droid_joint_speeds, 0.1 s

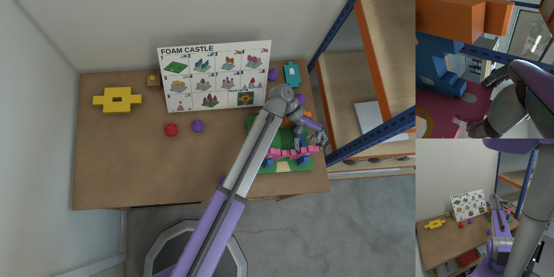R joints 54 83 272 -63 -102 34, 292 -648 968, -78 33 -52, -39 -92 0, 62, tips 15 7 123, 24 83 123, 7 84 123, -7 29 64, -17 31 56. Torso joints 680. Base. Camera 216 -198 2004, 25 -12 -96, -44 -90 0

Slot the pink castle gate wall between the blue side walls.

[0.00, -0.06, 0.005, 0.01, 0.03, 0.06, 0.50, 0.000, 0.000, 0.000, 0.000, 0.000, 0.000, 0.000, 0.000, 0.000, 0.000, 0.000, 0.000, 0.000, 0.000, 0.000, 0.000, 0.000, 0.000, 0.00]
